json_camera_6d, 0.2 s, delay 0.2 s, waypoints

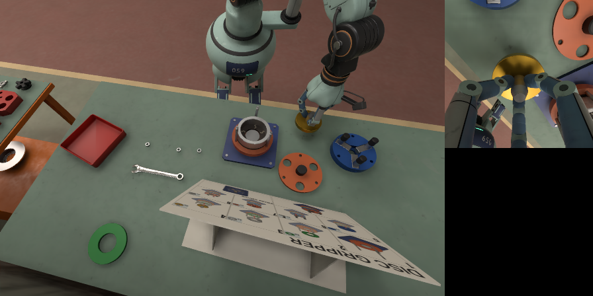R 271 -97 639, 1 50 87, -95 27 -14, 15, tips 0 -16 145, 14 8 146, -13 8 146. Base. Camera 614, -2 -48 -88
{"arm": {"position": [0.271, -0.097, 0.639], "rotation": [0.309, 0.822, -0.477, -0.951, 0.275, -0.143], "gripper": 0.015, "thumb": [0.000, -0.016, 0.145], "index": [0.014, 0.008, 0.146], "middle": [-0.013, 0.008, 0.146]}, "base": [0.000, 0.000, 0.000]}

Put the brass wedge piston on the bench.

{"arm": {"position": [0.272, -0.071, 0.688], "rotation": [0.324, 0.831, -0.453, -0.946, 0.294, -0.136], "gripper": 0.001, "thumb": [0.000, 0.003, 0.135], "index": [-0.012, -0.007, 0.128], "middle": [0.012, -0.006, 0.129]}, "base": [0.000, 0.000, 0.000]}
